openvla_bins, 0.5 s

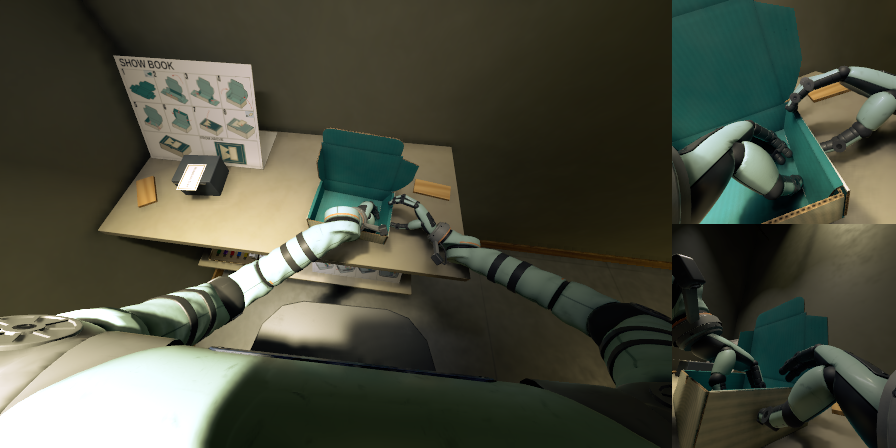R 161 -29 635, -86 -4 50, -10 -96 -25, 49, tips 13 9 105, 18 70 105, 3 70 105. L 117 -4 659, 48 46 75, -9 88 -47, 24, tips 12 -21 104, 18 -57 105, 3 -58 105. Base. Head 6 56. Camera 602, -1 -47 -88

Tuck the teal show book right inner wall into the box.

125 128 129 130 130 129 159 128 128 127 128 128 128 128 128 128 139 131 130 128 125 127 76 129 128 128 128 128 128 129 129 128 128 128 128 128 128
